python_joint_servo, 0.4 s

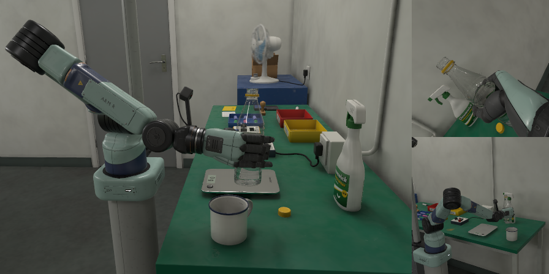R joints 19 52 67 113 -70 -26 91, 371 455 201, -48 86 -19, 86 50 7, 18, tips 14 20 123, 22 58 126, 4 48 123, -12 55 121, -28 89 109. Camera 1116 395 435, -95 -10 -29, -9 100 -3
arm.servo_j([0.328, 0.900, 1.171, 1.973, -1.225, -0.454, 1.584])
arm.gripper.move(0.018)
arm.move_thumb(0.014, 0.020, 0.123)
arm.move_index(0.022, 0.058, 0.126)
arm.move_middle(0.004, 0.048, 0.123)
arm.move_ring(-0.012, 0.055, 0.121)
arm.move_little(-0.028, 0.089, 0.109)

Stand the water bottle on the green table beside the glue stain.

arm.servo_j([-0.029, 0.724, 1.031, 2.190, -0.397, -0.813, 1.120])
arm.gripper.move(0.004)
arm.move_thumb(0.017, 0.036, 0.120)
arm.move_index(0.020, 0.044, 0.122)
arm.move_ring(-0.012, 0.054, 0.121)
